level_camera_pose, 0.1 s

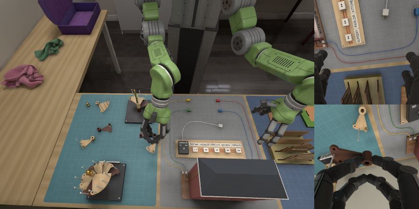R -32 576 219, -19 86 -47, 93 0 -36, 12, tips 18 -13 146, 18 15 146, -18 6 146, -18 -5 146. L 405 595 269, -18 98 -9, 22 13 97, 126, tips 18 74 147, 18 -74 147, -18 -74 147, -18 74 147. Base. Camera 734, -2 84 54, 100 3 0
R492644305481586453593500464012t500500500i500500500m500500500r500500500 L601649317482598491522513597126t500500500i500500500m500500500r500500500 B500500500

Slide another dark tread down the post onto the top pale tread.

R486637315480587454592501462000t500509497i500487495m500488495r500512495
